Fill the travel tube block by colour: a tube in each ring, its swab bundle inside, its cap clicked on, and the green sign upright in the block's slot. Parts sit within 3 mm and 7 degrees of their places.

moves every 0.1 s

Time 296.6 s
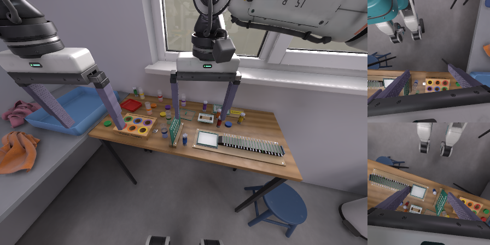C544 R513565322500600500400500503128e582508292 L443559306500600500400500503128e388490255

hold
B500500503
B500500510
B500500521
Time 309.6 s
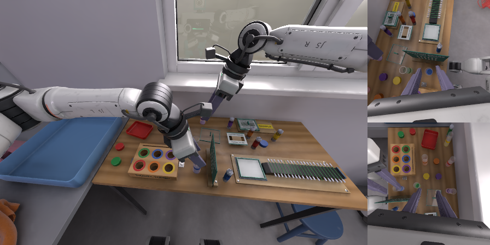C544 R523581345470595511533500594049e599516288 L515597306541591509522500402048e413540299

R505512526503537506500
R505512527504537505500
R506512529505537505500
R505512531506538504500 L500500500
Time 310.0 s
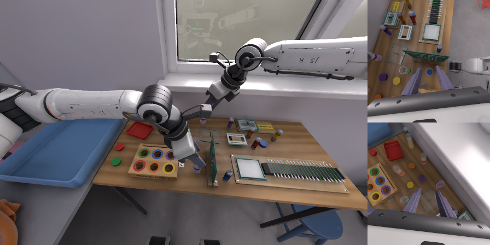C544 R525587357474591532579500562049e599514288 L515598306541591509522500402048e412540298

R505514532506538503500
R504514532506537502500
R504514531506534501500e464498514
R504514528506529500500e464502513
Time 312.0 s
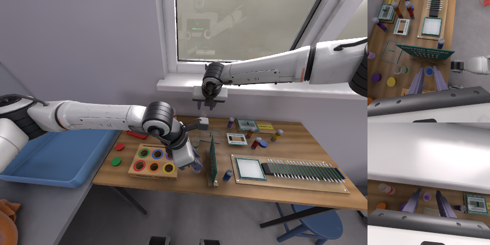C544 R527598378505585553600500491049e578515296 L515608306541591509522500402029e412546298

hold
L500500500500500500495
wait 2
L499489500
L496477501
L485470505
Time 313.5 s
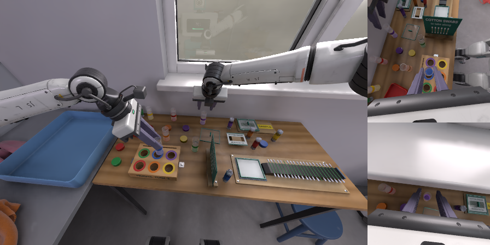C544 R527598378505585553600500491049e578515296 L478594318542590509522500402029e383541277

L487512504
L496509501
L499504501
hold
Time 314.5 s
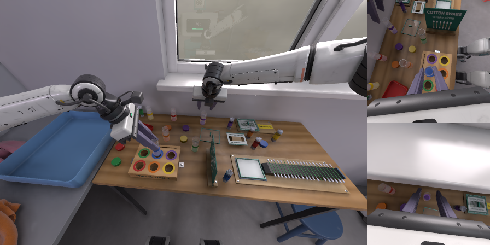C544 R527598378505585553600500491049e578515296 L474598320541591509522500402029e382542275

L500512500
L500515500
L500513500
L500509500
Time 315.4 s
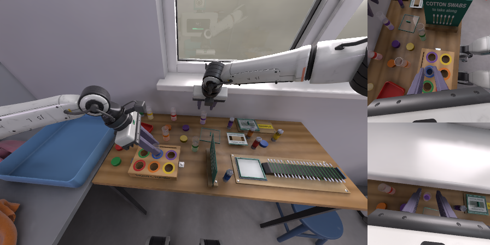C544 R527597378505585553600500491049e578515296 L474605319541591509522500402029e382544275

hold
hold
L500499500
L500490500
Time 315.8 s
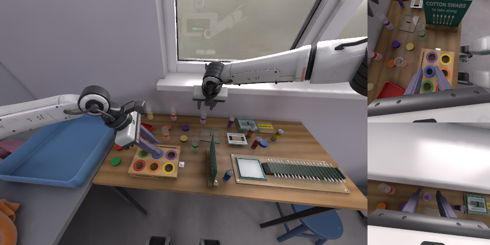C544 R527597378505585553600500491049e578515296 L474605319541591509522500402039e382544275

L500480501
L501477507
L504479516500500500507
L508483531
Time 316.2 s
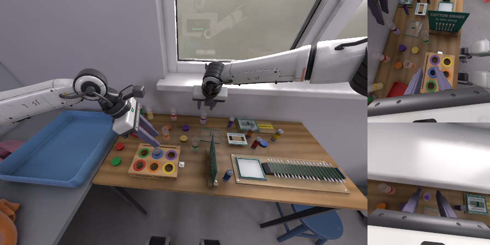C544 R527597378505585553600500491049e578515296 L475595325541591509522500402039e383541277

L510489543500500500509
L511496547
L510503543
L506509529
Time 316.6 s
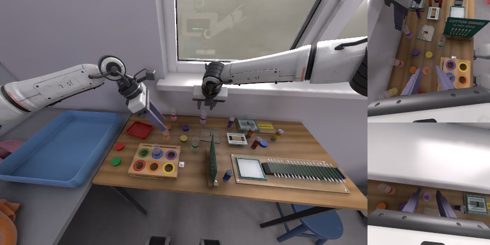C544 R527597378505585553600500491049e578515296 L479594344541591508522499402048e394541288

L502512514
L500509505
L501505502
hold
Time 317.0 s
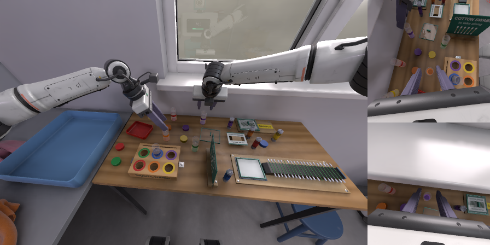C544 R527597378505585553600500491049e578515296 L480598346541591509522500402048e397543289

hold
hold
L500505499
L501512499e500500500
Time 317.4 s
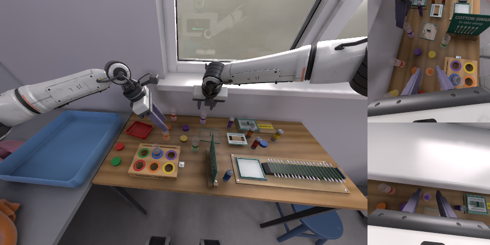C544 R527597378505585553600500491049e578515296 L480599346541591509522500402048e396543289

L501517499e499503499
L501517500
L500516500
L500511501500500500478
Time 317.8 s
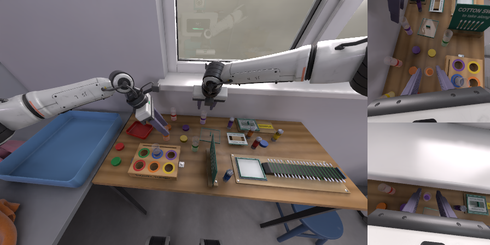C544 R527597378505585553600500491049e578515296 L480606346541591509522500402048e397545289

L500507500
hold
hold
L500500500
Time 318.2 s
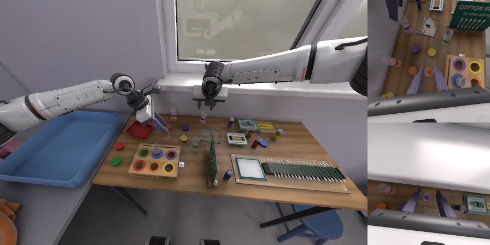C544 R527597378505585553600500491049e578515296 L480607346541591509522500402031e397546289

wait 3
L500500500500500500496
hold
hold
L500490499
L500478497
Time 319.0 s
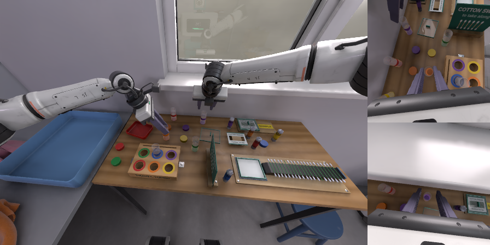C544 R527597378505585553600500491049e578515296 L480604345541591509522500402029e397545289

L498467491
L497460484
L495458476
L494461469
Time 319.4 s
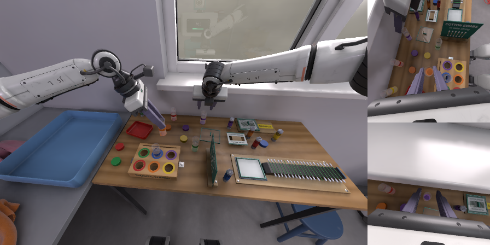C544 R527597378505585553600500491049e578515296 L479587337541591510522500403029e393539286

L493467464
L492472460
L491482456
L491493455e480494478
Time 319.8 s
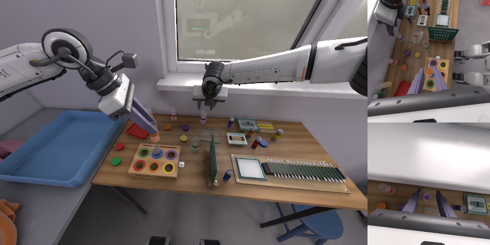C544 R527597378505585553600500491049e578515296 L475577319541591510522501403029e385534279

L492509460
L494524467
L496537478
L498540487
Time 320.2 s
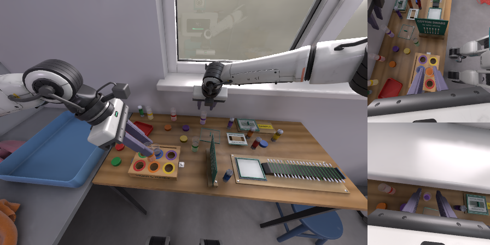C544 R527598378505585553600500491049e578515296 L473589306541591509522500402029e378537270

L499533494
L499522498
L500511500
L500504500
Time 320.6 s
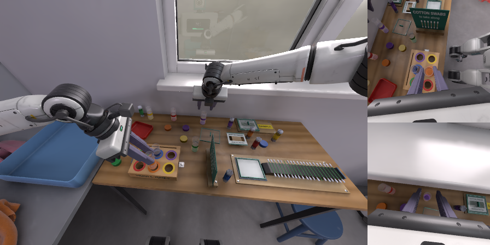C544 R527598378505585553600500491049e578515296 L473597305541591509522500402029e377541269

L500501500
hold
hold
L500501501
L501502501
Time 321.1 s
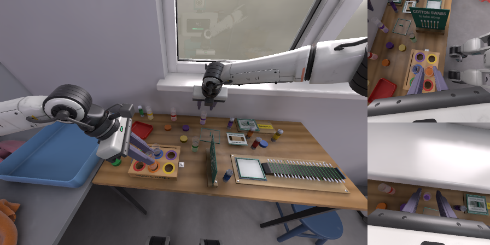C544 R527598378505585553600500491049e578515296 L473598305541591509522500402029e377541269

L501505500
L500509500
L499513500
L499515500
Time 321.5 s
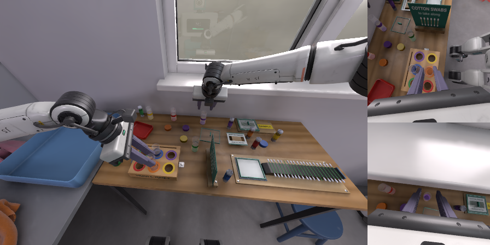C544 R527598378505585553600500491049e578515296 L473601305541591509522500402029e377543268

L500513500
L500509499
L500504500
hold
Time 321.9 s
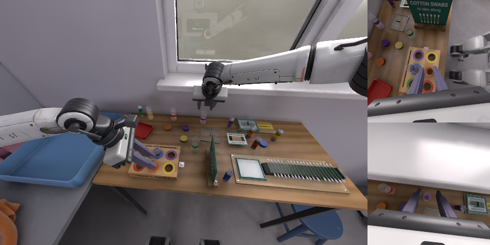C544 R527598378505585553600500491049e578515296 L473605305541591509522500402029e377544268

hold
R499506498 L500500500500500500510
R499512497
R499516497
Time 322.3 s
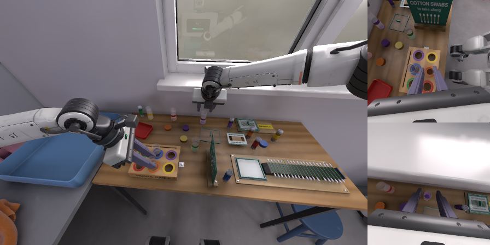C544 R527601377505585553600500491049e578516296 L473606305541591509522500402029e377544268

R499517498
R499515499
R500511500501500500477
R500507500
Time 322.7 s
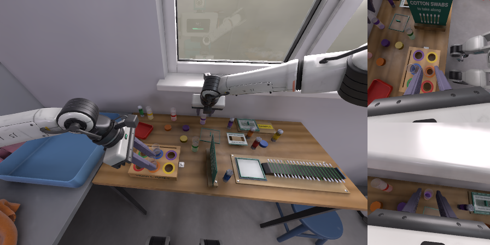C544 R527607376505585553600500491049e577519297 L473606305541591509522500402039e377544268

R500504500
hold
hold
hold
R500500500499500500495
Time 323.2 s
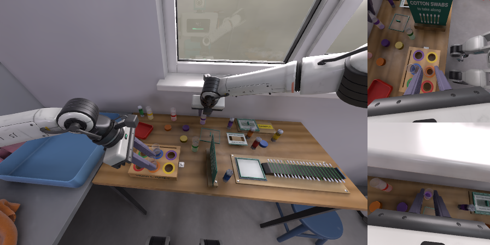C544 R527607376505585553600500491030e577519297 L473606305541591509522500402039e377544268

hold
hold
hold
R499488499 L500491500
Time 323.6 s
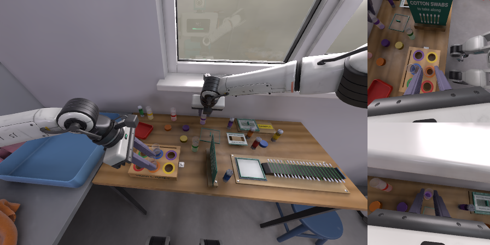C544 R527607376505585552600500491029e577520297 L473605305541591509522500402039e377544268

R498475497 L499482501
R492465488500497500500 L498480505501498500500
R483463477500492500500e508473489 L497484513501496500500e500491502
R476469466500489500500e507473488 L493488528500492499500e501492502
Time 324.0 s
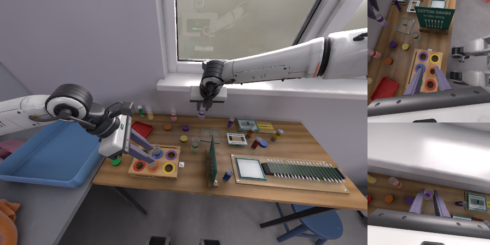C544 R522592369500585553600500499029e579511294 L472597310541590512526501404039e377541269

R471478460500487500500 L490490540500488498503
R469488456500486500500 L488493547501486498500
R468494455499486500500 L488494550501485498505
R467500454499486500500 L488495551501485498500
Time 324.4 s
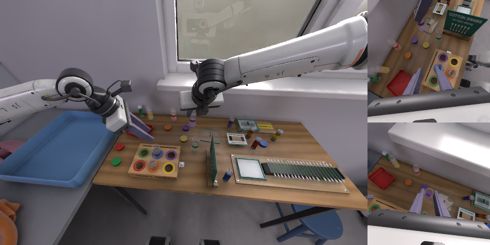C544 R508587349489584552598500520029e581503290 L466594331541589521546500411044e379541271

R466503454499485500500e492492498 L487497551502485498504
R466507454500485500500e489493499 L487498551502484498500
R467509455500485500500e487497502 L487498551502484498500
R469513457499486500500e485501504 L487499551502485499500
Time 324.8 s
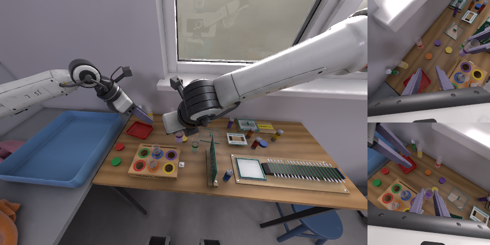C544 R494590329478584549591499542029e577501290 L460593353537587531566499425047e383541277

R473516462499488501500e484504505 L487500551502485499500
R482516475500492501500 L487501551503484499500
R491513488500496500500 L487501551503484499500
R497509495499498500500 L488504547503486499500
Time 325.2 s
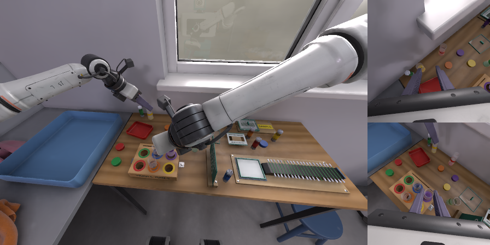C544 R487597319473585546586500551029e571503292 L454594375530586541581499442047e390541284

R499505498 L490506542503488499500
L494507528502491500500
L497508514501495500500
L498506505
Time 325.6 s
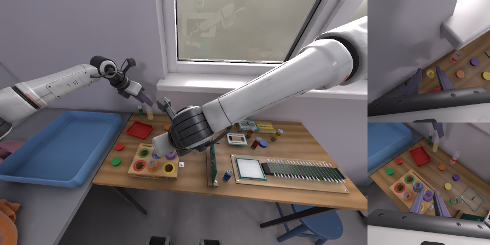C544 R487597319473585546586500551029e571504293 L451597386526585546587500451047e396543289

L499504502
L500501501
hold
hold
hold
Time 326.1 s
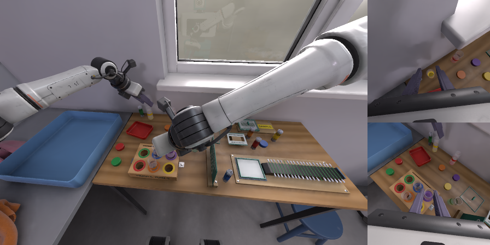C544 R487597319473585546586500551029e571504293 L451597386526585546587500451047e397543289

R500501501
R501502501
R501506501
R500509500
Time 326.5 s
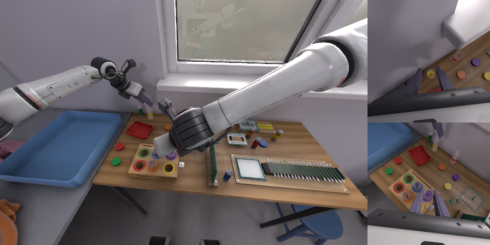C544 R487599319473585546586500551029e571504293 L451597386526585546587500451047e397543289

R500513500
R500514500
R500512500
R500509500
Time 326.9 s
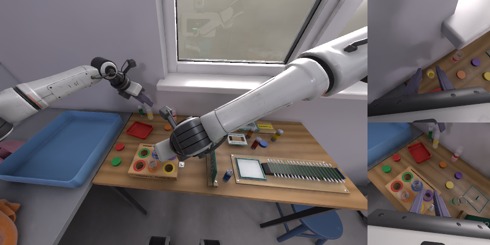C544 R487605319473585546586500551029e570508295 L451597386526585546587500451047e397543289

R500505500
hold
hold
hold
R500499500500500500510 L501507499
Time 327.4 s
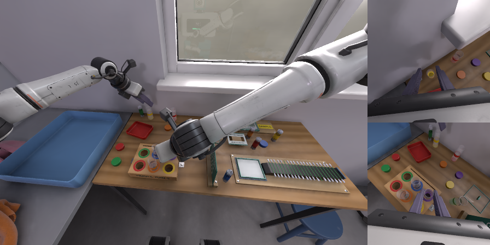C544 R487605319473585546586500551029e570509295 L451598386526585546587500451047e397543289

L501513497
L501517497
L501517498e499503499
L501515499
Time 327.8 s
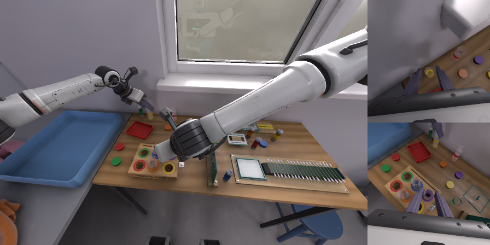C544 R487605319473585546586500551039e570509295 L452605385526585546587500451047e396545289

L500511500500500500480
L500507500
L500503500
L500501500
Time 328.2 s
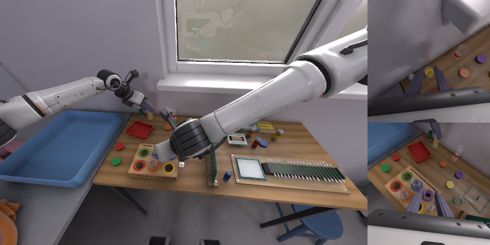C544 R487605319473585546586500551039e570509295 L452607385526585546587500451036e396546289

hold
L500500500500500500496
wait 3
R500491499e499491496 L501489498
R500482500500499500500 L503477495500501500500
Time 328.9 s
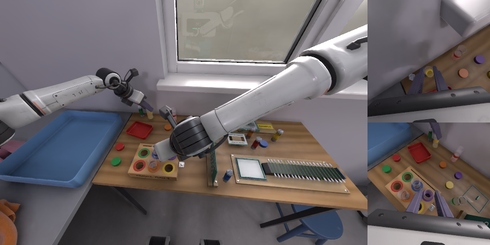C544 R487602319473585546586500551039e570508294 L452604384526585546587500451029e396546289

R502479501500497500500 L507466485500504500500
R506483503499495499500 L511463474500508500500
R511487505499490499500 L514463466500510500500
R515490507498485499504 L516466461499512500500
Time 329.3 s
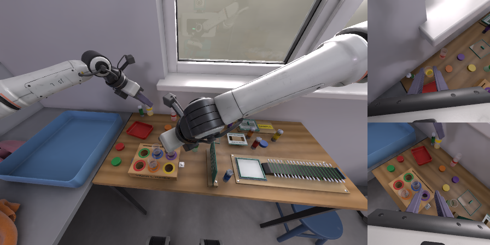C544 R491596321469586541579500561039e577503291 L457588372531585543581501441029e391540285

R518493508498484498500 L518470458499513500500
R518495508498483498506e527500491 L520473455499514500500
R517497508498483498500 L520476453499514500500
R517497509499483498500 L521478453499514500500
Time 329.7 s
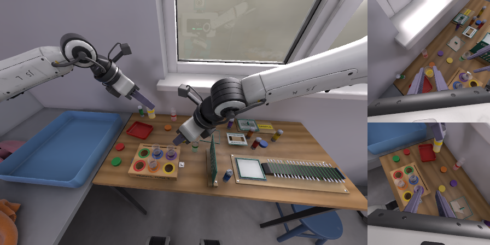C544 R499594325462588529561500579045e590504288 L466577353539585536567501426029e386536280

R518499509499483498500 L521483451499515500500
R518500508499482498500 L522485450499516500500
R518501507499482498500 L522490449499516499500e493494492
R517502508499483497503 L523495449499516499500
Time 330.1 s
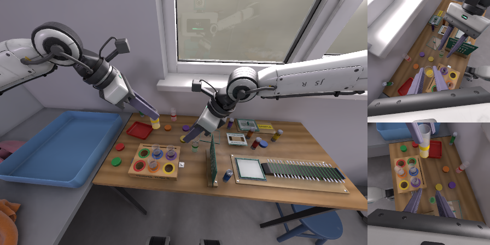C544 R506594328458589517539500592045e599512286 L476572331546585526548501412029e383534276

R516504508500484497500 L522503449500515500500
R515506507500485498500 L521512450499515500500
R511509505500490498500 L519523456499514500500
R505510503500494499500 L516534463499511500500
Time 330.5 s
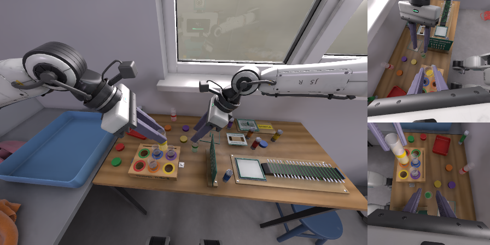C544 R512596331458590510522500598048e602518287 L484577313550585517531501405029e382536276

R502507501 L511542474499508499500
R501503500 L507544484500505499500
R500501500500500499500 L503536492
L501524497500501500500
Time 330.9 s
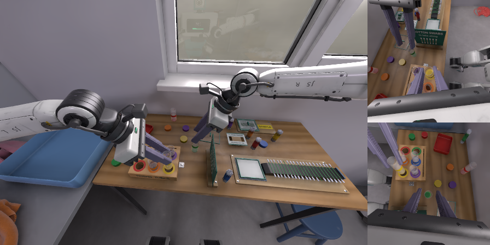C544 R512598331459591508520500598048e602519287 L488596304552585512522500403029e381544275

L500512500
L500505501
hold
R500500500
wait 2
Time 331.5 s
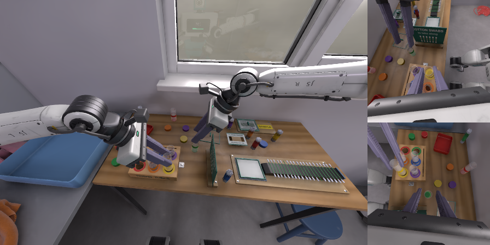C544 R512598331459591508520500598048e602519288 L488598304552585512522500402029e381545274

R501511500 L500501500
R501521500 L499503500
R501523500 L499506500e501498500
R500519500500500500478e499507502 L500509499
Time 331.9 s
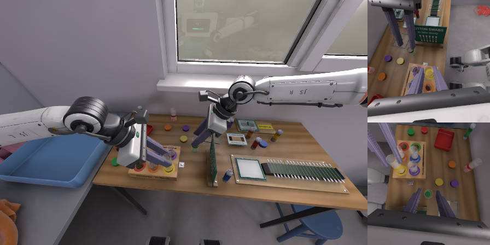C544 R513605331459591508520500598048e602522288 L488599304552585512522500402029e381545274

R500511500e499502501 L500512500
R500504500 L500513500
L500512500
L500509500
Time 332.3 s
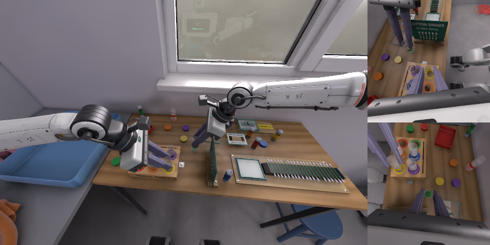C544 R512608331459591508519500598029e601523289 L488604304552585512522500402029e381547274

L500504500
hold
R500501500500500501496
hold
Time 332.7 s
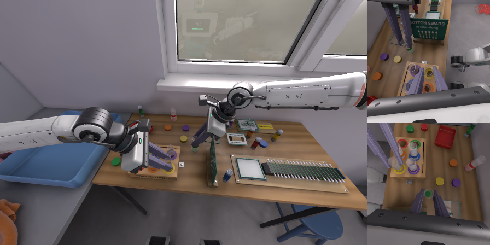C544 R512608331459591508520500598029e602523289 L488605304552585512522500402029e381547274

R500501500500500500500
L500500500500500500510
hold
L500500500
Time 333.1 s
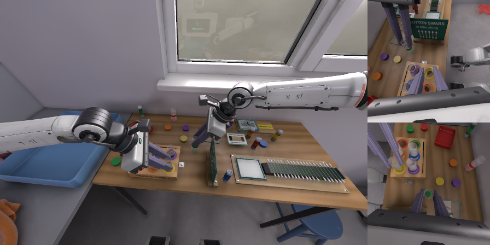C544 R513608331459591508520500598029e602523289 L488605304552585512522500402029e381547274

hold
hold
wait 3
L500498500
L500490500
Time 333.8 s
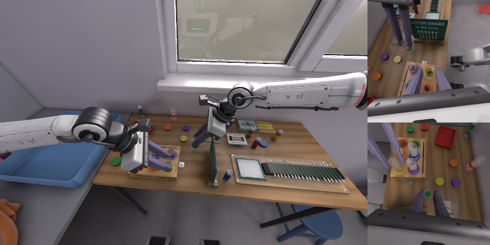C544 R513608331458591508520500598029e602523289 L488605304552585512522500402039e381547274

L499480502500499500500
L495476508500497500500
R499499500 L489477516500494500500
R498490500 L480480528500488499500
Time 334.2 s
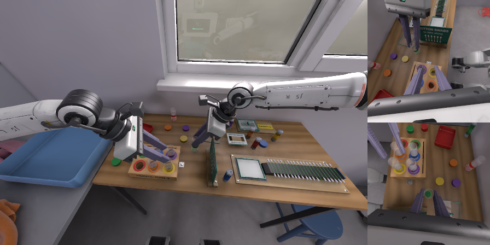C544 R512608331459591508520500598029e602523289 L485596308551585515527500404039e380543273

R494479499 L473485538500484498503
R485468497 L470489543501482498500
R476461496 L469492545501482499505
R468460495 L468495544501482499500
